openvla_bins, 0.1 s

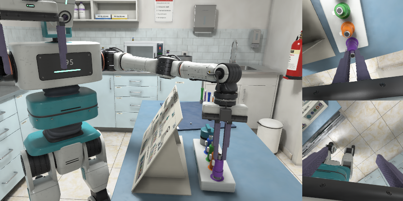R -311 -93 592, -1 95 30, -78 18 -59, 128. L 218 174 690, -3 98 18, 98 7 -20, 14. Base. Camera 495, 1 -95 -30

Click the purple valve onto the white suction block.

128 128 128 128 128 128 255 128 130 129 128 128 128 0 128 128 128
